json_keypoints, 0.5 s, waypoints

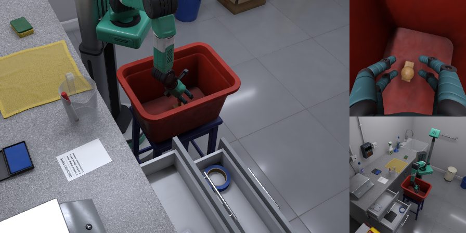R 391 -171 693, 25 44 -86, 87 -49 0, 48, tips 19 -32 146, 18 32 146, -18 32 146, -18 -32 147. Camera 618 -1285 1911, -14 62 -77, 96 28 5
{"arm": {"points": [360.9, -223.1, 796.5, 361.5, -153.9, 692.8, 420.6, -187.4, 692.9], "thumb": [18.7, -32.1, 146.4], "index": [18.4, 31.8, 146.4], "middle": [-18.4, 32.3, 146.4], "ring": [-18.4, -31.8, 146.8]}}

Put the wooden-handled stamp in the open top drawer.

{"arm": {"points": [361.0, -222.9, 796.1, 370.8, -158.9, 692.4, 411.6, -182.1, 692.5], "thumb": [18.7, -21.7, 146.5], "index": [18.4, 22.9, 146.5], "middle": [-18.4, 22.4, 146.5], "ring": [-18.4, -22.9, 146.9]}}
